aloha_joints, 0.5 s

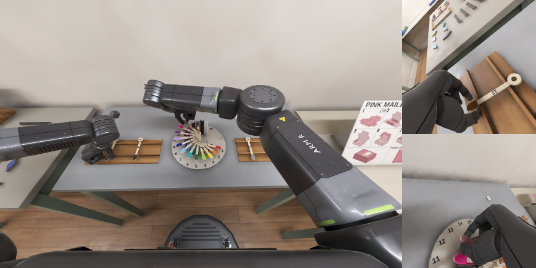R joints 90 -11 -96 61 60 -103 119, 530 74 948, 0 0 -100, 66 -75 0, 3, tips 15 33 124, 16 59 125, 7 44 64, -10 42 57, -21 38 54. L joints 97 64 -118 115 60 -99 146, 380 411 877, 0 0 -100, 3 -100 0, 12, tips 15 -28 125, 15 -66 125, 6 -44 74, -10 -40 66, -21 -39 59. Torso joints 305. Base. Head 0 49. Camera 86 3 1391, 64 0 -77, 0 -100 0
[1.688, 1.122, -2.053, 2.005, 1.053, -1.724, 2.544, 0.12, 0.015, -0.028, 0.125, 0.015, -0.066, 0.125, 0.006, -0.044, 0.074, -0.010, -0.040, 0.066, -0.021, -0.039, 0.059, 1.577, -0.194, -1.679, 1.064, 1.039, -1.794, 2.070, 0.03, 0.015, 0.033, 0.124, 0.016, 0.059, 0.125, 0.007, 0.044, 0.064, -0.010, 0.042, 0.057, -0.021, 0.038, 0.054, 0.305, 0.000, 0.000, 0.000, -0.003, 0.849]

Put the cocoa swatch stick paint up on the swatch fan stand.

[1.689, 1.123, -2.053, 2.006, 1.053, -1.724, 2.543, 0.02, 0.015, -0.036, 0.125, 0.016, -0.060, 0.125, 0.006, -0.044, 0.074, -0.010, -0.040, 0.066, -0.021, -0.039, 0.059, 1.577, -0.194, -1.679, 1.063, 1.039, -1.793, 2.070, 0.05, 0.015, 0.032, 0.124, 0.016, 0.060, 0.125, 0.006, 0.044, 0.065, -0.010, 0.041, 0.057, -0.021, 0.038, 0.055, 0.305, 0.000, 0.000, 0.000, -0.002, 0.846]
